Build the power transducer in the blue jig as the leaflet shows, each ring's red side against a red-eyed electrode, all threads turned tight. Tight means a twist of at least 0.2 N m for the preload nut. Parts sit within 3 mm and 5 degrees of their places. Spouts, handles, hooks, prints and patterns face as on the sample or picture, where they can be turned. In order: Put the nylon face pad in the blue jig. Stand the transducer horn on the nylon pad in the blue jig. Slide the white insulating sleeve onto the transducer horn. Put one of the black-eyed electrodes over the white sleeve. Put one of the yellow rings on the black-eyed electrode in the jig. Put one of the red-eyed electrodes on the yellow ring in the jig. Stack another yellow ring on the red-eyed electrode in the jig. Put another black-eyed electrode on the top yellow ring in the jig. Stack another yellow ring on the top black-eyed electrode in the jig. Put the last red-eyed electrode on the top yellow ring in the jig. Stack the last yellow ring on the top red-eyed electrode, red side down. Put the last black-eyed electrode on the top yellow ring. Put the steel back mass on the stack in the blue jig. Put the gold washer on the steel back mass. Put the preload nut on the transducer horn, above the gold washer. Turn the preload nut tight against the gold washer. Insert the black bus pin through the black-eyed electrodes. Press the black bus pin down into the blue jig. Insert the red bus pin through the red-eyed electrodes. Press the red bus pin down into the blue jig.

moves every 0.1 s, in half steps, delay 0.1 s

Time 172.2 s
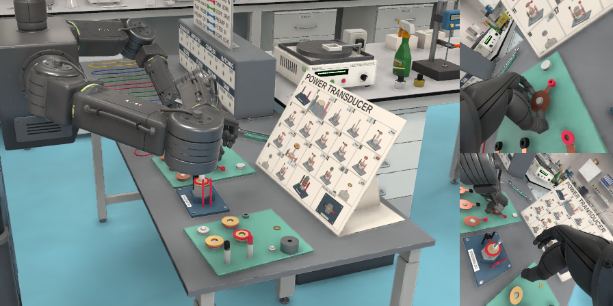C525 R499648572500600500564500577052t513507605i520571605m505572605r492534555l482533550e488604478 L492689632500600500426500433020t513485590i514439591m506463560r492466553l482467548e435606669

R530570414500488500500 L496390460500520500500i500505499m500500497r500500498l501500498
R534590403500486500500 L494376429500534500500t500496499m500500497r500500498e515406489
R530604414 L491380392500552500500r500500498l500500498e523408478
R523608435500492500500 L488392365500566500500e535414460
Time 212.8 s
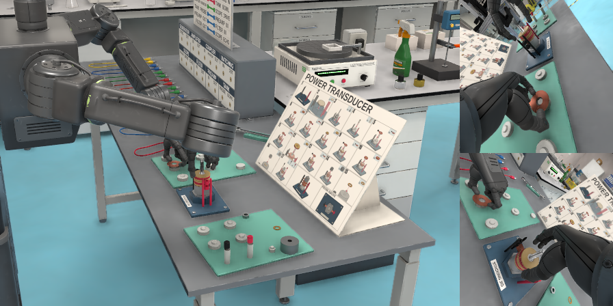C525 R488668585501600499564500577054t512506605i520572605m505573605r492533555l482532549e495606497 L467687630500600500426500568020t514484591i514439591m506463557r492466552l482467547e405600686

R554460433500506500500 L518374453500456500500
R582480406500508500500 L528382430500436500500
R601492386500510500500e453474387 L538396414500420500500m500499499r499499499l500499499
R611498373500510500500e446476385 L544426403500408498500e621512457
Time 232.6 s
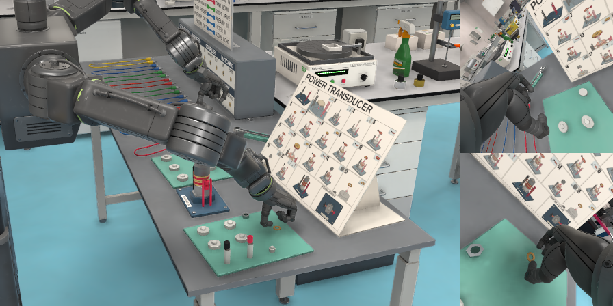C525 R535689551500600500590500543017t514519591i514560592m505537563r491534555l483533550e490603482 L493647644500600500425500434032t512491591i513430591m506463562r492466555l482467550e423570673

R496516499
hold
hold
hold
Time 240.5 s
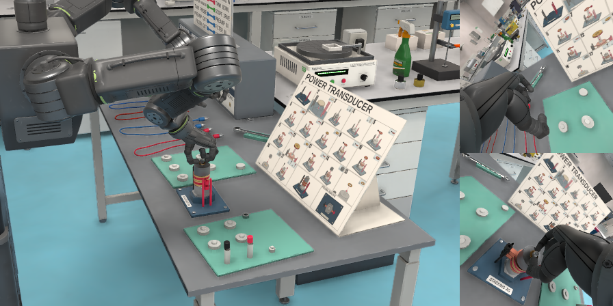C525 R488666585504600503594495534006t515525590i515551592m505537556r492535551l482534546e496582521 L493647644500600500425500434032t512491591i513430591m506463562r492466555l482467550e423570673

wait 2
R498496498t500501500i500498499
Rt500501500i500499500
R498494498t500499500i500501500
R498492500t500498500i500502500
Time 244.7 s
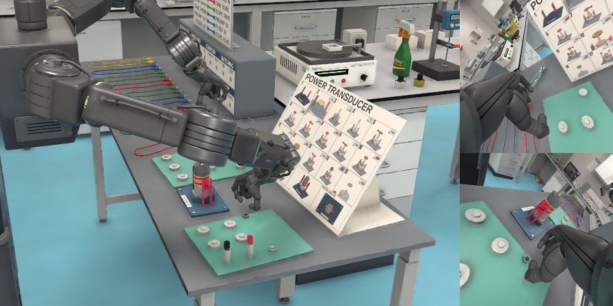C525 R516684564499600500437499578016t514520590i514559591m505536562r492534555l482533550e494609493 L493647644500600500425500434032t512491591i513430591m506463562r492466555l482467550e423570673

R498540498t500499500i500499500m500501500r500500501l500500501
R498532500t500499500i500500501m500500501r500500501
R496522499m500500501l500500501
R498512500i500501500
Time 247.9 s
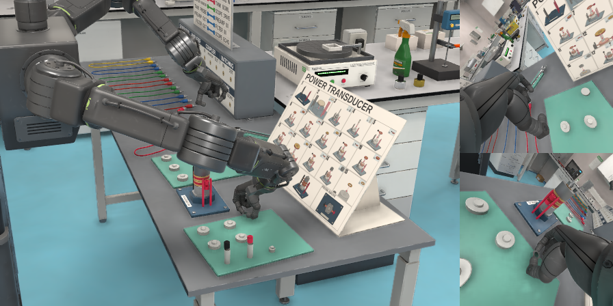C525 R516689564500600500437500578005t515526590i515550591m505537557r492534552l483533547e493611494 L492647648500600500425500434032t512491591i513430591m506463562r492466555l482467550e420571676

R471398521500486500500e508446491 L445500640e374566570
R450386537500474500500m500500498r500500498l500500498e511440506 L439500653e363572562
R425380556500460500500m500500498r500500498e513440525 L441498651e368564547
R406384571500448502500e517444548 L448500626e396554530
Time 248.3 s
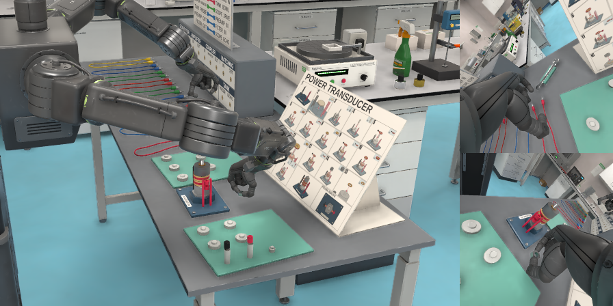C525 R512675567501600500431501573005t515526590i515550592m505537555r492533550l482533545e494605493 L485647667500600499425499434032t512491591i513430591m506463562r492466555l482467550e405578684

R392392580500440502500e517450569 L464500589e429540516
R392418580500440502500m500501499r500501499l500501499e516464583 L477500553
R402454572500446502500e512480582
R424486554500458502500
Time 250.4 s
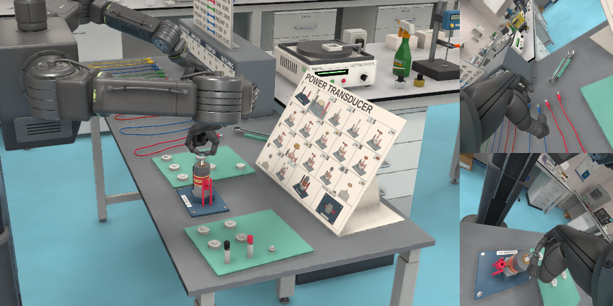C525 R488660586500600500406500534006t515526590i515550592m505538553r491535547l482535543e498597511 L479647682500600500425500433032t512491591i513430591m506463562r492466555l482467550e390586688

hold
R496502497
R496506497502500502500
R496516497
R498524498
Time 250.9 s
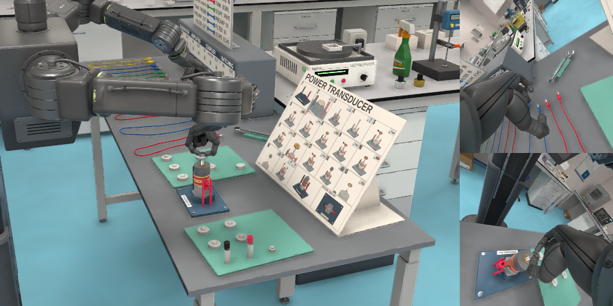C525 R488661586499600500406499534006t515526590i515550592m505538553r491535547l482535543e498598510 L479647682500600500425500433032t512491591i513430591m506463562r492466555l482467550e390586688

R498524498
R498518498
R498510498
hold
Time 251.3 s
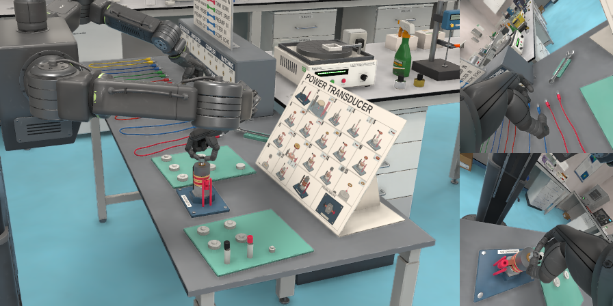C525 R488664586499600501406499534006t515526590i515550592m505538553r491535547l482535543e498599511 L479647682500600500425500433032t512491591i513430591m506463562r492466555l482467550e390586688

hold
hold
Rt501505498i501495497r500501499
R498496498t500502499i500498499r500501500
Rt500499500i500501500r500499500
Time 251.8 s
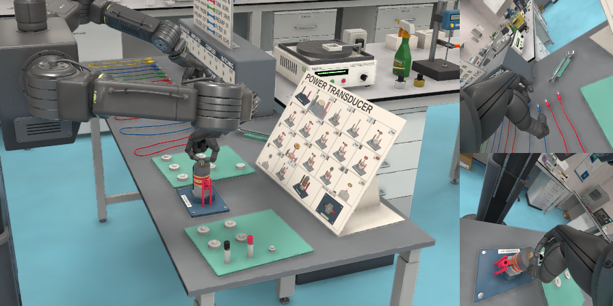C525 R488665586499600501406499534006t515526590i515550592m505538553r491535547l482535543e498600511 L479647682500600500425500433032t512491591i513430591m506463562r492466555l482467550e390586688

R498492498t500498500r500499500
R498484498t500497500i500502500
R498474498t500497500i500502500
R499460496500496500500t499495500i499507500m500500501r500500501l500500501
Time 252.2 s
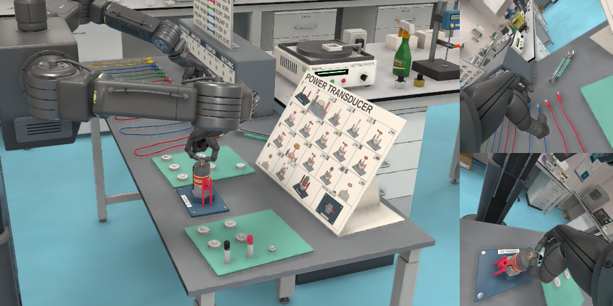C525 R488664586499600501406499534008t515524590i515551592m505538553r492535547l482535543e498599511 L479647682500600500425500433032t512491591i513430591m506463562r492466555l482467550e390586688

R499452496500488500500t499495500i499508500m500499505r500498502l500499501e502472511
R499458496500470500500t499497501m500500505r500499505l500498504e501464527 Le506498499
R498474498500452498500m500500505l500499503e500456551
R501488496498440498500m500500505r500500503l501498503e497456565
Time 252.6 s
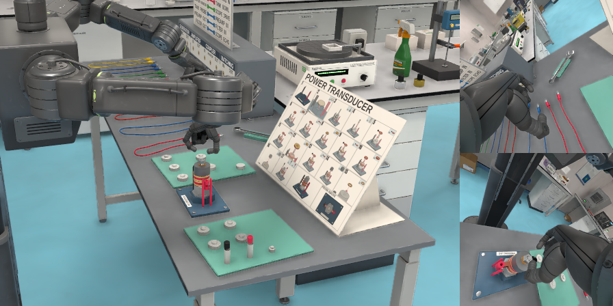C525 R488657586499600501404499529017t514518590i514559592m505537557r492533549l482534544e498596511 L479647682500600500425500433032t512491591i513430591m506463562r492466555l482467550e390586688

R501494496498436498500r500500502l501499504e494454570
R501496496498448498500r500500502
R501498496500462500500m500500501e493472544
Rr500500502
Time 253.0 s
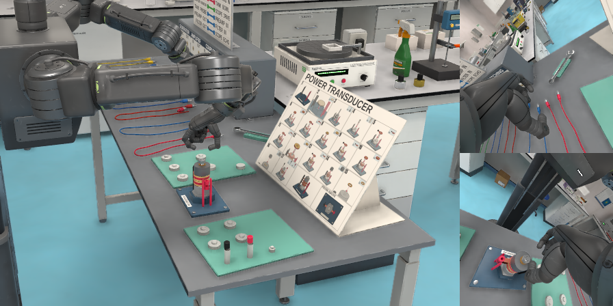C525 R488656586500600500400500498018t514518591i514560592m505537562r492533553l482532549e497589520 L479648682500600500425500433032t512491591i513430591m506463562r492466555l482467550e390586688

R499500496500490500500
R498498498
hold
hold
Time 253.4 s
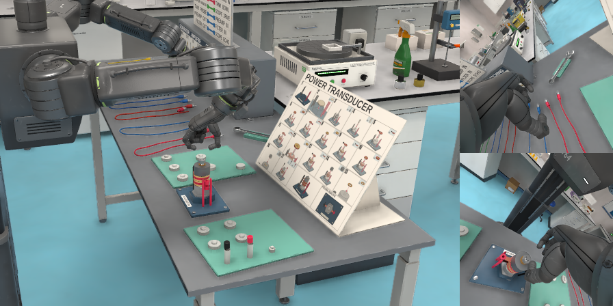C525 R488656585500600500401500489018t514518591i514560592m505537562r492533555l482532550e497587523 L479647682500600500425500433032t512491591i513430591m506463562r492466555l482467550e390586688

hold
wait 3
Ri500501501m500500501
Rt501496506i500507508m499500510
Rt500485512i501518513m499511529
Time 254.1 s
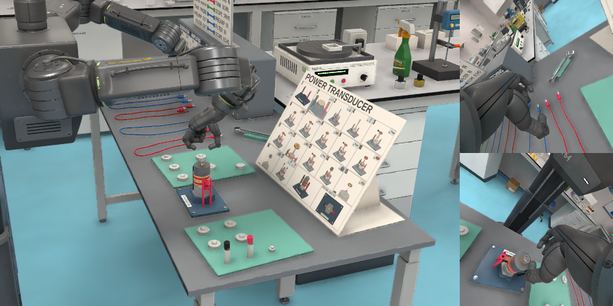C525 R488656585500600500401500489019t514518592i514562594m505536564r492533555l482532550e497587524 L479647682500600500425500433032t512491591i513430591m506463562r492466555l482467550e390586688

Rt501476512i503525511m499537540
Rt501475506i505520504m501549532
Rt499484501i503508500m501539515
Rt498493499i504503499m501524502
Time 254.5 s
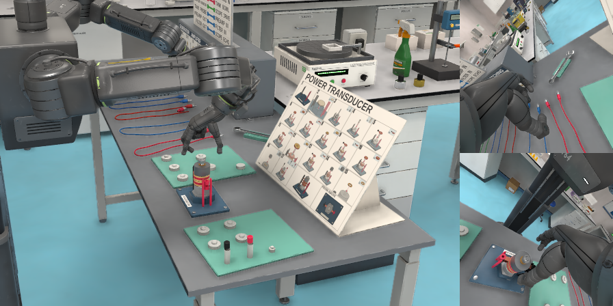C525 R488656585500600500401500489075t515494604i517587605m505574605r492533555l482532550e497587524 L479647682500600500425500433032t512491591i513430591m506463562r492466555l482467550e390586688

Ri502503499
hold
hold
hold
hold
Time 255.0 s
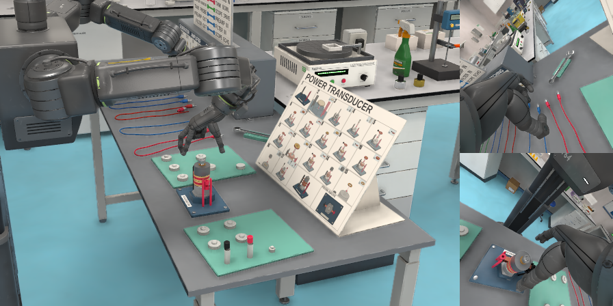C525 R488656585500600500401500489081t513490603i519587605m505590605r492533555l482532550e497587524 L479647682500600500425500433032t512491591i513430591m506463562r492466555l482467550e390586688

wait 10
R499500496500502500500t500505501i500499500m500498500
R499500496500508500500t500512501i500493500m500492500e500496500
R499502496500518500500t500516501i500489500m500488500e500496488
R499504496502528502500t500513500m500488500
R496508497502532502500t500512500i501491499m500488500
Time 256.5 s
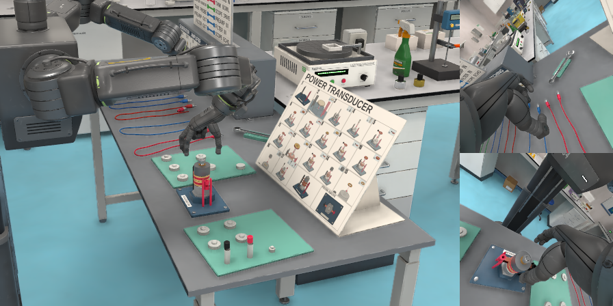C525 R488656585500600500400500494064t513502604i519577606m505580605r492533555l482532550e497586523 L479647682500600500425500433032t512491591i513430591m506463562r492466555l482467550e390586688

R496510497502530502500t500514500i501489500m500488500
R496512497500522502500t500510500i500488500m500488500
R499512496i500488500m500488500
R500512498t500503500i500495500m500495500
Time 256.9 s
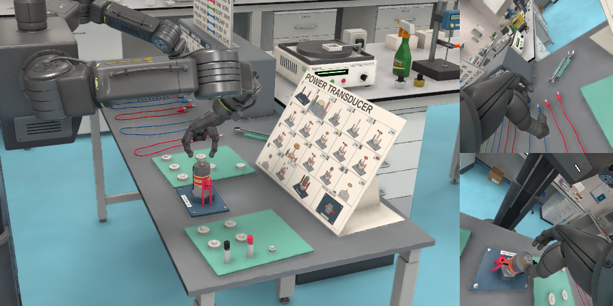C525 R488658585498600500400498509037t513516604i520565605m505566605r492533555l482532550e497587520 L479647682500600500425500433032t512491591i513430591m506463562r492466555l482467550e390586688

R500512498t500502500i500495500m500495500
R498512498t500503500i500498500m500497500e499502504
R498512498t500501500m500498500
R499512496t500507499i500496499m500496499r500501499l500501499
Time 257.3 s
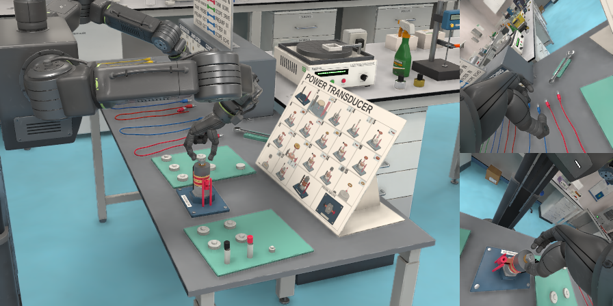C525 R488660585498600500401498510028t513519604i520559605m505559605r492533555l482532550e497588520 L479647682500600500425500433032t512491591i513430591m506463562r492466555l482467550e390586688

R499510496t500501500i500499500m500499500r500501500l500501500
R499508496t500505499i500497499m500497499
Rt500498500i500502500m500501500r500500501l500500501
R498502498
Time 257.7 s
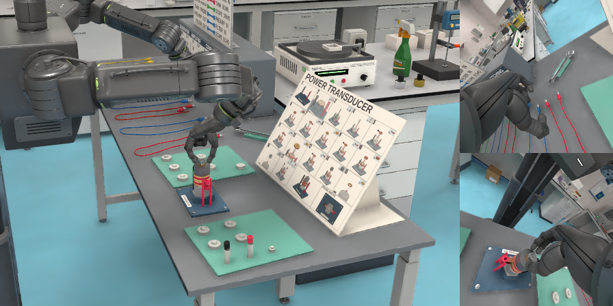C525 R488662585498600500401498510022t513522604i520557605m505557605r492534555l482533550e497589520 L479647682500600500425500433032t512491591i513430591m506463562r492466555l482467550e390586688

hold
Rm500501501
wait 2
Rt500504501i500496501m500495500
hold
Rt500504500i500496500m500494500
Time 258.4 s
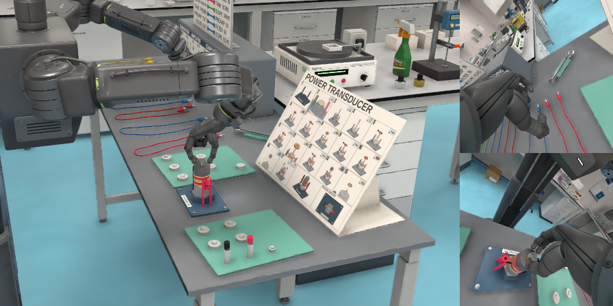C525 R488662585498600500401498510025t513521604i520558605m505558606r492534555l482533550e497589520 L479647682500600500425500433032t512491591i513430591m506463562r492466555l482467550e390586688

Rt500505500i500493500m500495500
Rt500505500i500493500m500495500
Ri500494500m500494500
Rt500501500i500493500m500499500
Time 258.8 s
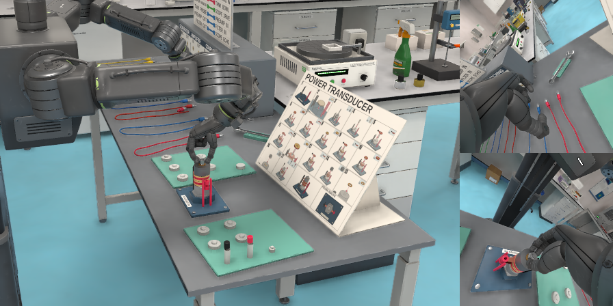C525 R488662585498600500401498510013t513526605i520551606m505552606r492534555l482533550e497589520 L479647682500600500425500433032t512491591i513430591m506463562r492466555l482467550e390586688

Rt500504499i499497499m500498499
Rt500510497i499495498m500495497r500500499l500500499
Rt501515495i498494497m500493497r500500497l501500498
Rt501512496i499495498e501512496
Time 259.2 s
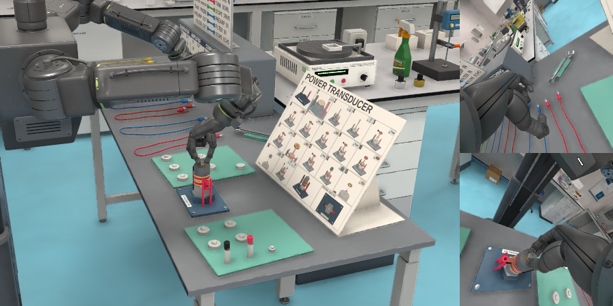C525 R488662585498600500401498510010t513527605i520548606m505551606r492534555l482533550e497589520 L479647682500600500425500433032t512491591i513430591m506463562r492466555l482467550e390586688

Rl501500498e503536486
Rr500500498l501500498e502558478 Le504496499
Ri499495498r500500498e501572476
R498498498500504500500e498572477 Le502504500
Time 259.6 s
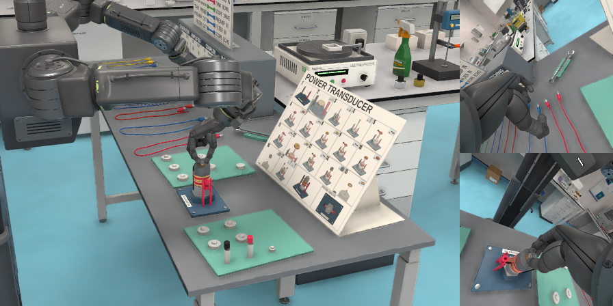C525 R488662585498600500401498510009t513528604i520548606m506550606r492534552l483533547e498596517 L479648682500600500425500433032t512491591i513430591m506463562r492466555l482467550e390586688

R498498498500522500500r500500498l500500498e498552469
R498500498500548498500
R498500498500584498500
R496500497500616498500m499494497r500501498l500500498e493496405
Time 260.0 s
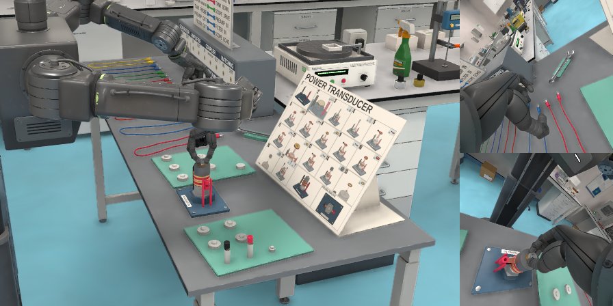C525 R488662585498600500402498519009t513528604i520548605m506550606r492534550l483533546e497602513 L479648682500600500425500434032t512491591i513430591m506463562r492466555l482467550e390587688

R496498497502638500500e488478396
R498498498502648500500t501513496i499494498m499493497
R498498498504640501500t501514496m499492497r499501499l500501499
R498498500504626501500t501515495i498493497e490432457
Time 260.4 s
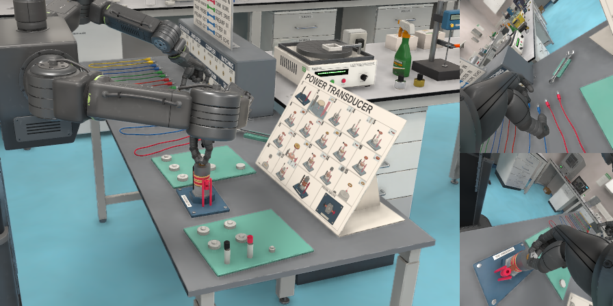C525 R488662585500600499434501575009t513528604i520548605m505551605r492535548l482533544e496599499 L479647682500600500425500433032t512491591i513430591m506463562r492466555l482467550e390586689

R494498499506612501500m500491496e493434482
R492500498504610503500r500501499l500501500
R492500498504614503500
R496500499504624501500
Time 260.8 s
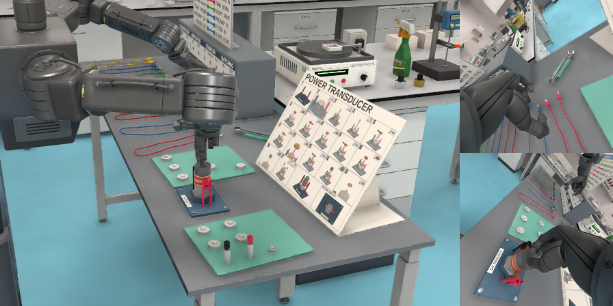C525 R488662585501600499493501600008t513528604i520548605m505551605r491535548l482534543e495590493 L479647682500600500425500433032t512491591i513430591m506463562r492466555l482467550e390587688

R500498502505638497500e508570530
R502498502505648497500e514552572
R499498504505654497500e521500620
R499498504503656496500e509396689
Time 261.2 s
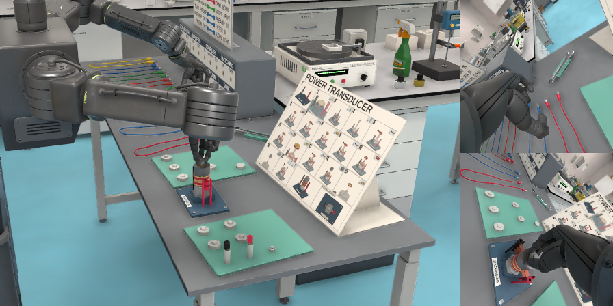C525 R487662585499600499565501576008t512529604i520547605m506551605r491536547l482535543e497599500 L479647682500600500425500433032t512491591i513430591m506463562r492466555l482467550e390587689

R502498500501658496500e481330729
R507496497497658493500e449320733
R510496492495660493500e426360705
R508496491495660493500e421408668
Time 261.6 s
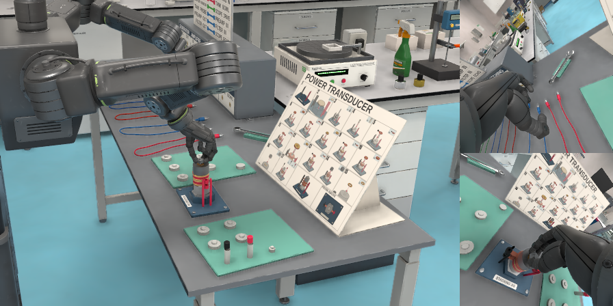C525 R487663586498600501599502515008t512529604i520547605m506551605r491536547l482535543e496580525 L479647682500600500425500433032t512491591i513430591m506463562r492466555l482467550e390587688

R504496493497660495500e426446634
R501496496496648497500e438472604
R498496498498626498500e454488574
R498496500498594498500t503515495i499495499e470496549
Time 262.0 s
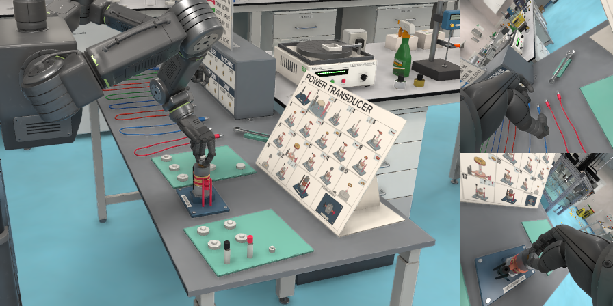C525 R488662586501600499571499430008t512528604i520547605m506551605r491536547l482535543e483568550 L479648682500600500425500433032t512491591i513430591m506463562r492466555l482467550e390587688

hold
R498496498500526500500
R498498498500510500500
R498498498i499493497
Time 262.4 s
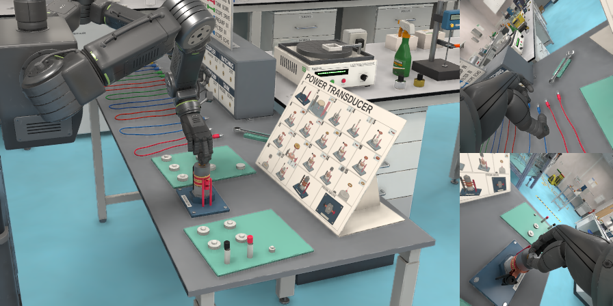C525 R488662586501600498546498411008t513528604i520548606m506551605r491536547l482535543e481568553 L479647682500600500425500433032t512491591i513430591m506463562r492466555l482467550e390586688

hold
hold
R498496498500494500500t501508497i499497499m499495498
R498496498500486500500t500501500i499500500m500499500
R498496498500466500500t500499500i500501500m500501500e509500485
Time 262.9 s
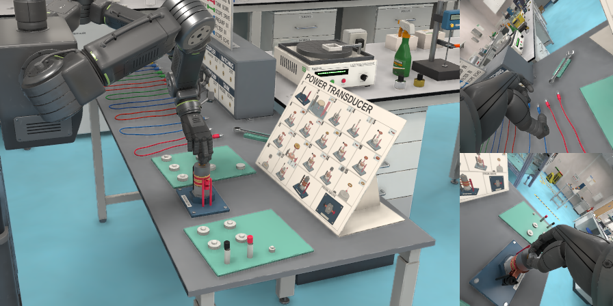C525 R488662586501600498545498411008t513528604i521547605m506551605r491536547l482535543e481568554 L479647682500600500425500433032t512491591i513430591m506463562r492466555l482467550e390586688

R499496496500442500500t500499500i500502500m500502500e518502473
R497498495500408500500t500498500i500502500m500502500e529506455
R496498497500380500500t500498500i500503500m500503500
R496500497500360500500t499493500i500509500m500507500r500499502l500499502e527486438
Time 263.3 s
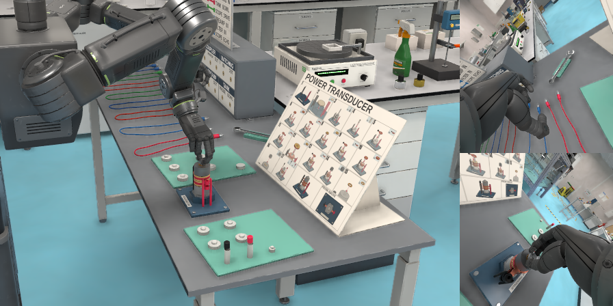C525 R488662586501600498567498425013t514525605i520550605m505553606r491536547l482535543e483568550 L479648682500600500425500433032t512491591i513430591m506463562r492466555l482467550e390586688

R494498499500350500500t498492500m500505500r500499503l500499503
R493498496500344500500t498493499r500497504l500499502e540498394
R493500496502344502500t499499500r500499505l501499504e550522363
R493500496502344502500t500502500e557552326
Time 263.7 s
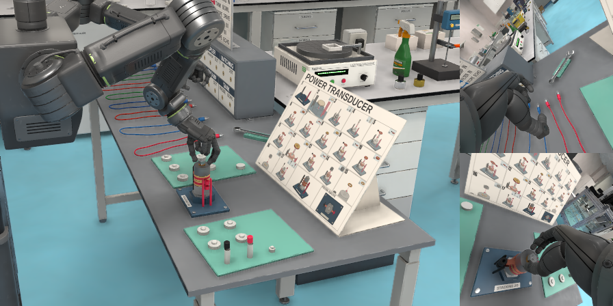C525 R488662586502600499600498492028t513518605i520558605m505558606r492535550l482534545e487565540 L479647682500600500425500433032t512491591i513430591m506463562r492466555l482467550e390586689

R495500495502344500500l501499503e548572310
R495498493502344498500r500500502e532576313
R498498491502344498500l500500501e511560343
R500500492504352499500l500500501e498522400
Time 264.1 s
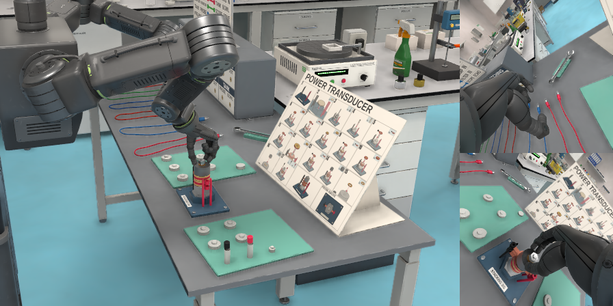C525 R487662586500600499574501568026t513520605i520559605m505558606r492534554l482533549e495574514 L479647682500600500425500434032t512491591i513430591m506463562r492466555l482467550e390586689

R496500497506362501500r500500501e485456483
R500494500508386502500e472404556
R505492503508426500500m500501500
R511492506509464498500
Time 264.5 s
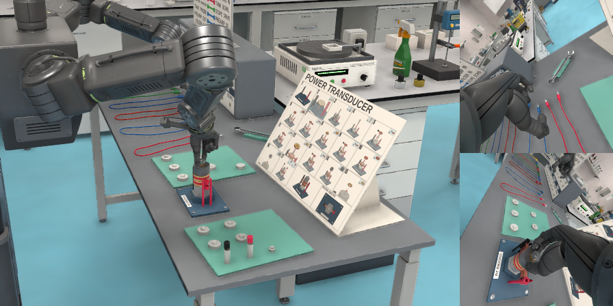C525 R486663584499600498506502600026t513520605i520559605m505558605r492534555l482532550e494571505 L479647682500600500425500433032t512491591i513430591m506463562r492466555l482467550e390586689

R511492504
hold
hold
hold
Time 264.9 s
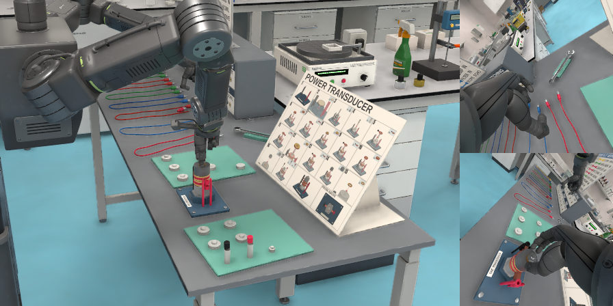C525 R488662586500600501490499600026t513520605i520559605m505559605r492534555l482532550e491563512 L479648682500600500425500433032t512491591i513430591m506463562r492466555l482467550e390587689

hold
hold
hold
hold
